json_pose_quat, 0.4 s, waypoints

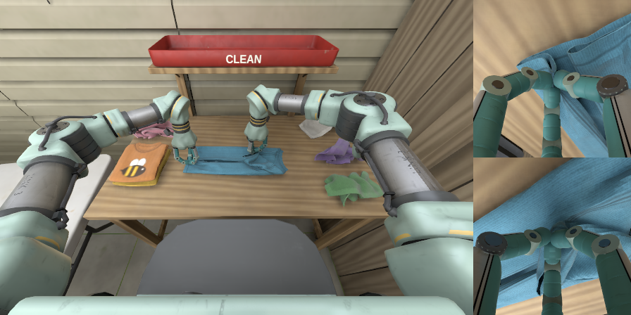R 592 -76 41, 1 1 -100, -88 -47 -1, 0, tips 0 -10 143, 5 4 141, -5 3 142. L 532 197 35, -17 0 -98, 98 0 -17, 0, tips 0 9 143, 6 -4 141, -7 -4 142. Base. Head 0 48. Camera 106 1 540, 66 0 -75, 0 -100 0
{"right": {"position": [0.592, -0.076, 0.041], "rotation": [0.004, -0.857, 0.516, -0.001], "gripper": 0.000, "thumb": [0.000, -0.010, 0.143], "index": [0.005, 0.004, 0.141], "middle": [-0.005, 0.003, 0.142]}, "left": {"position": [0.532, 0.197, 0.035], "rotation": [0.062, -0.704, -0.705, 0.062], "gripper": 0.000, "thumb": [0.000, 0.009, 0.143], "index": [0.006, -0.004, 0.141], "middle": [-0.007, -0.004, 0.142]}, "base": [0.000, 0.000, 0.000], "head": [0.000, 0.838]}

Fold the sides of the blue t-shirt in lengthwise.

{"right": {"position": [0.582, -0.077, 0.035], "rotation": [-0.002, -0.857, 0.516, 0.001], "gripper": 0.029, "thumb": [0.000, 0.014, 0.126], "index": [-0.023, -0.013, 0.115], "middle": [0.023, -0.013, 0.115]}, "left": {"position": [0.523, 0.198, 0.030], "rotation": [0.071, -0.703, -0.704, 0.071], "gripper": 0.027, "thumb": [0.000, -0.014, 0.126], "index": [-0.021, 0.012, 0.115], "middle": [0.022, 0.012, 0.116]}}
